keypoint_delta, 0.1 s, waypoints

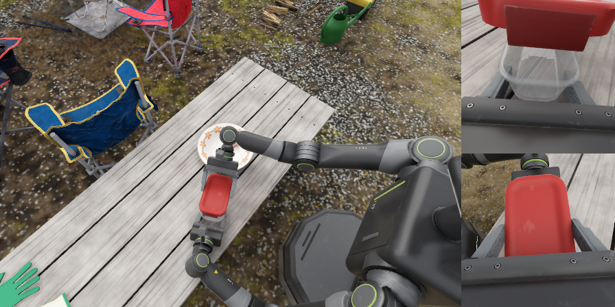R -12 883 326, -18 56 -81, -98 0 22, 97. L -26 964 266, 20 38 90, 98 0 -22, 78. Camera 1455, 4 88 48, 100 -4 0

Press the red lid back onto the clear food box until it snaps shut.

R500509501489500502509500498 L500499500492502501508502499
